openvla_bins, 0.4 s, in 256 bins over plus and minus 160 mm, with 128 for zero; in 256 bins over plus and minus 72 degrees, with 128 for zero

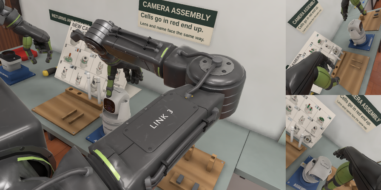R -73 -29 733, -8 82 56, 52 -45 73, 96, tips 15 -10 124, 21 103 125, 4 104 125, -12 104 122, -28 103 103. L -363 -126 815, -8 83 56, -92 15 -35, 15, tips 15 -26 124, 15 -68 126, 6 -43 74, -10 -40 66, -21 -39 60. Base. Camera 608, 7 -83 -55

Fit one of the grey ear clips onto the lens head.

181 169 97 125 131 125 255 128 128 128 128 128 128 128 128 128 128 128 128 128 128 128 128 128 128 128 128 128 41 128 128 128 128 128 128 128 128 128 128 128 128 128 128 128 128 128 128
